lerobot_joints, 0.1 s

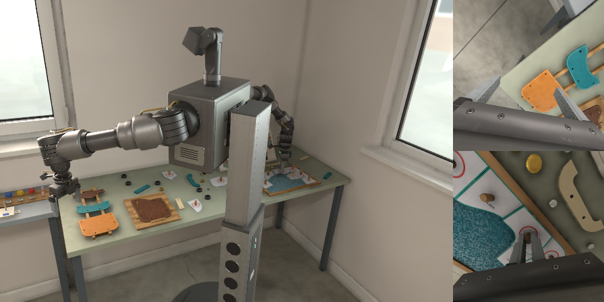R joints -11 78 -121 63 42 8 -97, -96 -733 37, 0 0 -100, 38 -93 0, 12. L joints 75 27 -97 70 -73 -8 133, 578 258 132, 0 0 -100, 0 -100 0, 110. Torso joints 840. Base. Camera -482 1143 970, 34 -85 -41, -92 -39 5
{"right_j1.pos": -11.0, "right_j2.pos": 78.4, "right_j3.pos": -121.0, "right_j4.pos": 63.5, "right_j5.pos": 41.9, "right_j6.pos": 8.3, "right_j7.pos": -96.6, "right_grip.pos": 11, "left_j1.pos": 74.9, "left_j2.pos": 26.6, "left_j3.pos": -96.9, "left_j4.pos": 70.1, "left_j5.pos": -72.6, "left_j6.pos": -8.0, "left_j7.pos": 133.1, "left_grip.pos": 100, "t1.pos": 840.4, "forward.pos": 0.0, "left.pos": 0.0, "turn_left.pos": 0.0}

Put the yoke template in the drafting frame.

{"right_j1.pos": -11.4, "right_j2.pos": 77.7, "right_j3.pos": -120.8, "right_j4.pos": 62.5, "right_j5.pos": 41.9, "right_j6.pos": 8.4, "right_j7.pos": -96.2, "right_grip.pos": 0, "left_j1.pos": 74.9, "left_j2.pos": 26.6, "left_j3.pos": -96.9, "left_j4.pos": 70.1, "left_j5.pos": -72.5, "left_j6.pos": -8.0, "left_j7.pos": 133.0, "left_grip.pos": 100, "t1.pos": 840.5, "forward.pos": 0.0, "left.pos": -0.1, "turn_left.pos": 0.0}
